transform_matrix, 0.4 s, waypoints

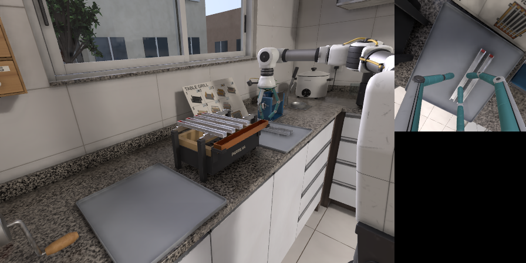R 603 -413 99, 0 1 -100, 14 -99 -1, 36, tips 0 -24 199, 21 13 199, -21 13 200. Base. Camera -21 456 421, 77 -54 -35, -59 -80 -7
matrix: 0.990 0.144 -0.005 0.603 0.144 -0.989 0.011 -0.413 -0.003 -0.012 -1.000 0.099; gripper: 0.036; thumb: 0.000 -0.024 0.199; index: 0.021 0.013 0.199; middle: -0.021 0.013 0.200
base: 0.000 0.000 0.000

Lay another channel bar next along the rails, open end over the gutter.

matrix: 0.990 0.144 -0.001 0.606 0.144 -0.990 0.005 -0.447 0.000 -0.005 -1.000 0.052; gripper: 0.035
